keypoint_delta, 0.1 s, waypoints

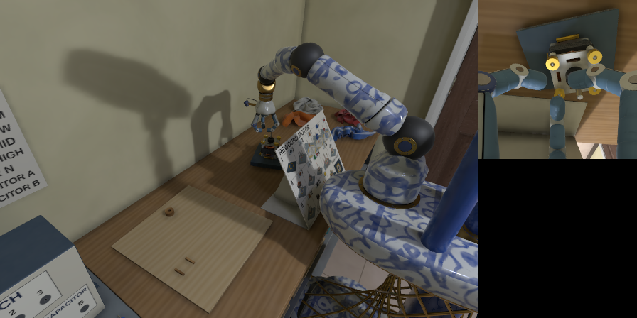R 112 525 1083, 0 100 1, 84 0 54, 26, tips 0 -21 133, 19 10 133, -18 11 133. Base. Camera 681, 0 53 85, 100 0 0

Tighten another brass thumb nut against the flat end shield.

R503491512502501491500501508t500499500i500500500m500500500 B500500500
